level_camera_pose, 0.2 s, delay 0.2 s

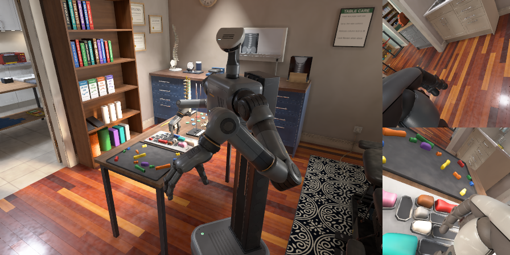R -136 770 1687, 0 100 -2, -83 -1 -56, 15, tips 17 25 123, 25 68 125, 6 44 74, -13 41 65. L -16 434 575, 0 100 0, 95 0 32, 96, tips 17 13 122, 29 -106 123, 6 -107 125, -18 -107 121. Base. Camera 833, 0 39 92, 100 1 0
R466692672500600498417499444015t500500500i500500500m500500500r500500500 L496608394500600500595500532096t500500500i500500500m500500500r500500500 B500500500

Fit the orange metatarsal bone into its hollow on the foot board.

R463691647500600497433498425015
